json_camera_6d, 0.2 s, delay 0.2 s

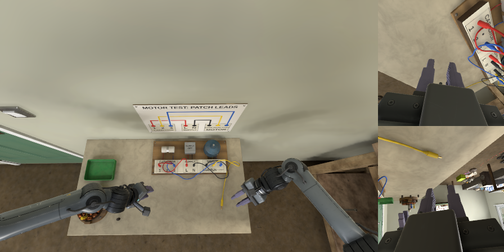R 216 336 791, -60 62 51, 55 78 -30, 26. L -187 298 792, 28 22 93, 68 -73 -3, 26. Base. Head 0 69. Camera 1806, 0 -36 -93
{"right": {"position": [0.216, 0.336, 0.791], "rotation": [0.579, -0.100, 0.809, 0.551, 0.779, -0.298], "gripper": 0.026}, "left": {"position": [-0.187, 0.298, 0.792], "rotation": [-0.677, -0.642, 0.360, 0.680, -0.733, -0.029], "gripper": 0.026}, "base": [0.000, 0.000, 0.000], "head": [-0.001, 1.199]}

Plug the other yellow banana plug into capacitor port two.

{"right": {"position": [0.201, 0.326, 0.839], "rotation": [0.401, -0.279, 0.873, 0.823, 0.529, -0.209], "gripper": 0.026}, "left": {"position": [-0.200, 0.324, 0.768], "rotation": [-0.752, -0.283, 0.595, 0.439, -0.889, 0.132], "gripper": 0.026}, "base": [0.000, 0.000, 0.000], "head": [0.001, 1.199]}
